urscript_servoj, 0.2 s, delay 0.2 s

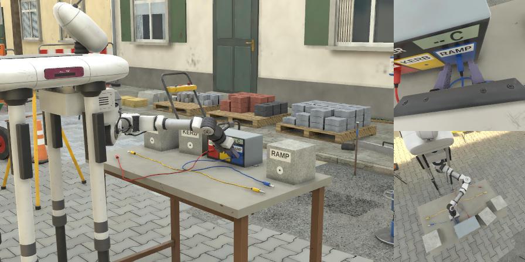R joints -43 85 91 103 136 70 -68, 891 -81 861, 70 -1 -71, -1 -100 0, 37. Torso joints 575. Base. Camera -765 -1611 1440, 67 72 -20, 73 -68 -1
servoj([-0.7473, 1.4794, 1.5887, 1.8060, 2.3718, 1.2157, -1.1797])
rq_move(170)
set_torso([0.575])
set_base([0.000, 0.000, 0.0000])

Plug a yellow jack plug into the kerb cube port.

servoj([-0.8618, 1.5328, 1.5227, 1.8989, 2.3011, 1.2874, -1.1796])
set_base([0.000, 0.000, -0.0001])
